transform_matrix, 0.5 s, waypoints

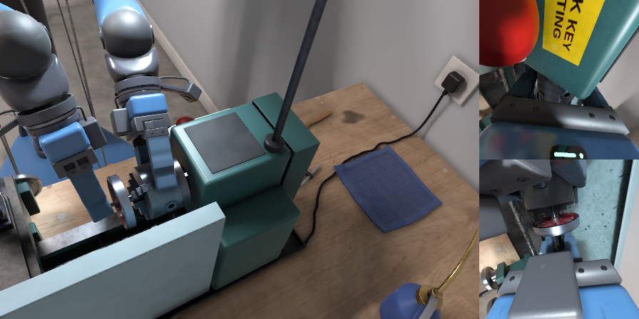R 746 -12 201, 55 13 -83, 83 0 55, 22. L 744 77 199, 81 -14 -56, 57 1 82, 81. Camera 1053 -46 682, -48 41 -78, 50 85 14
right matrix: -0.067 0.834 0.547 0.746 0.992 -0.005 0.128 -0.012 0.109 0.551 -0.827 0.201; gripper: 0.022
left matrix: 0.114 0.568 0.815 0.744 0.990 0.006 -0.143 0.077 -0.086 0.823 -0.562 0.199; gripper: 0.081

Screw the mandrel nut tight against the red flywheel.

right matrix: -0.028 0.355 0.935 0.744 0.999 -0.007 0.033 -0.012 0.018 0.935 -0.354 0.199
left matrix: 0.121 0.568 0.814 0.744 0.990 -0.005 -0.143 0.077 -0.077 0.823 -0.563 0.199; gripper: 0.072
